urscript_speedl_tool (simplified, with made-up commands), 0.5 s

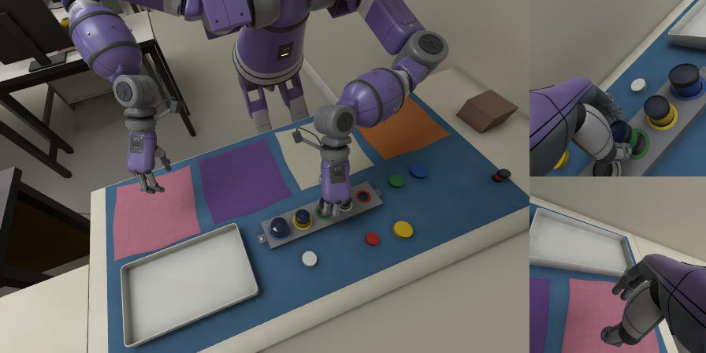R -320 535 351, 1 100 0, -19 0 -98, 50, tips 15 14 125, 24 79 126, 6 79 126, -10 40 66. L 110 600 288, 1 100 1, -7 -1 100, 28, tips 15 -24 124, 24 -68 125, 7 -67 126, -10 -43 56. Base. Camera 674, -7 84 53, 100 9 0

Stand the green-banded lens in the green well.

right: speedl(in_tool([0.000, 0.000, 0.000, 0.00, 0.00, 0.00]), a=5)
right: rq_move(122)
right: set_thumb([0.000, 0.000, 0.000])
right: set_index([0.000, 0.000, 0.000])
right: set_middle([0.000, 0.000, 0.000])
right: set_ring([0.000, 0.000, 0.000])
left: speedl(in_tool([0.000, -0.001, 0.018, 0.01, -0.01, 0.02]), a=5)
left: rq_move(220)
left: set_thumb([0.000, 0.000, 0.000])
left: set_index([0.000, 0.000, 0.000])
left: set_middle([0.000, 0.000, 0.000])
left: set_ring([0.000, 0.000, 0.000])
set_base([0.000, 0.000, 0.000])
